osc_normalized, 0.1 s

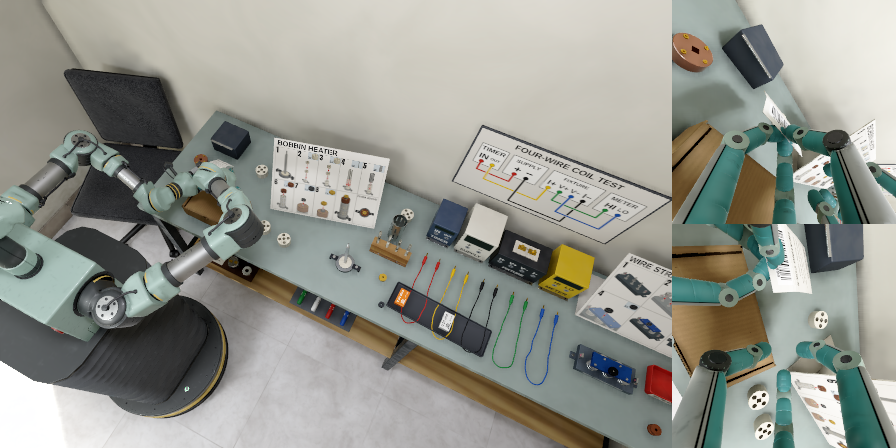R 593 -150 164, 45 14 -88, 70 -67 25, 33, tips 0 -25 146, 21 12 147, -21 12 147. L 607 -41 150, 92 -16 -37, 37 0 93, 0, tips 0 10 144, 6 -2 143, -4 -1 144. Base. Camera 7 -792 1442, 43 16 -89, 44 -90 5

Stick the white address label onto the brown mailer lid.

[0.000, 0.000, 0.000, 0.000, 0.000, 0.000, 0.52, 0.000, 0.000, 0.000, 0.000, 0.000, 0.000, 0.000, 0.000, 0.000, -0.086, -0.047, -0.005, -0.001, 0.026, 0.006, 0.84, 0.000, 0.000, 0.000, 0.000, 0.000, 0.000, 0.000, 0.000, 0.000, 0.000, 0.000, 0.000]
